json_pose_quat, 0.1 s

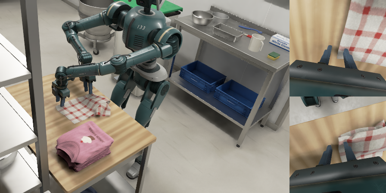R 368 -70 831, 1 19 -98, 1 98 19, 35. L 564 -66 829, 0 -13 -99, 0 99 -13, 35. Base. Camera 1255 1126 1892, -62 -52 -58, -71 69 14
{"right": {"position": [0.368, -0.070, 0.831], "rotation": [0.005, 0.004, 0.995, 0.096], "gripper": 0.035}, "left": {"position": [0.564, -0.066, 0.829], "rotation": [0.002, 0.001, -0.998, 0.066], "gripper": 0.035}, "base": [0.000, 0.000, 0.000]}

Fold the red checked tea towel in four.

{"right": {"position": [0.368, -0.070, 0.841], "rotation": [0.008, -0.003, 0.997, 0.080], "gripper": 0.039}, "left": {"position": [0.564, -0.067, 0.838], "rotation": [0.003, 0.008, -0.997, 0.070], "gripper": 0.038}}
